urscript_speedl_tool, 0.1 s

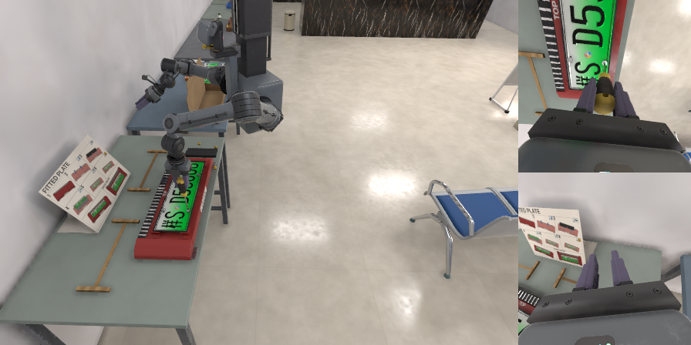R -648 774 1442, -79 53 -32, -38 0 93, 26. L -320 856 910, 0 100 0, 99 0 -11, 31. Base. Camera 1100, 1 66 76, 100 -1 0

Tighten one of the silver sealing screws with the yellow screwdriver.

speedl(in_tool([0.000, 0.000, 0.000, 0.00, 0.00, 0.00]), a=5) # right
rq_move(185) # right
speedl(in_tool([0.000, 0.000, 0.000, 0.00, -0.01, 0.08]), a=5) # left
rq_move(196) # left
set_base([0.000, 0.000, 0.00])
